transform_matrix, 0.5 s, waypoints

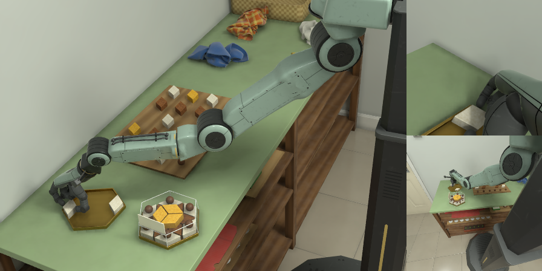R 806 348 792, 1 16 -99, 100 -7 0, 29, tips 22 23 129, 22 89 130, 8 53 82, -14 49 74. Base. Camera -228 1336 1996, 39 -72 -58, -90 -42 -8
matrix: 0.072 0.997 0.011 0.806 0.984 -0.072 0.161 0.348 0.161 -0.001 -0.987 0.792; gripper: 0.029; thumb: 0.022 0.023 0.129; index: 0.022 0.089 0.130; middle: 0.008 0.053 0.082; ring: -0.014 0.049 0.074
base: 0.000 0.000 0.000

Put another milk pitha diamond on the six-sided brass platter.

matrix: 0.063 0.998 0.009 0.805 0.986 -0.064 0.157 0.345 0.157 -0.001 -0.988 0.810; gripper: 0.027; thumb: 0.023 0.024 0.128; index: 0.022 0.088 0.130; middle: 0.008 0.053 0.089; ring: -0.014 0.048 0.079
